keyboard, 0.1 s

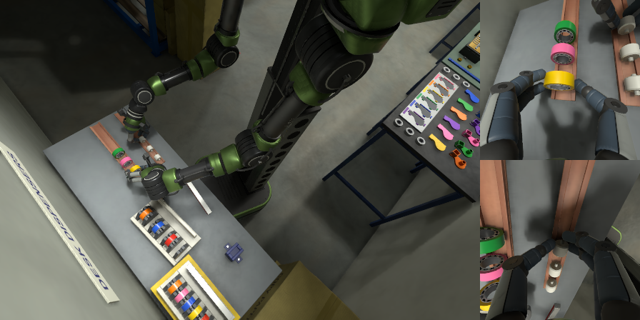R -260 1037 586, 0 100 0, 49 0 87, 14, tips 0 -15 144, 12 12 144, -12 19 147. L -242 1018 421, -70 64 32, 65 37 67, 41, tips 0 29 145, 12 -29 147, -12 -29 147. Base. Camera 1916, 15 89 44, 99 -17 0

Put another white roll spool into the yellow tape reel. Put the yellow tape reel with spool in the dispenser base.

R> d1 r5 s4 i1 q1 l1 x14 L> d10 r6 k1 q3 j3 x15
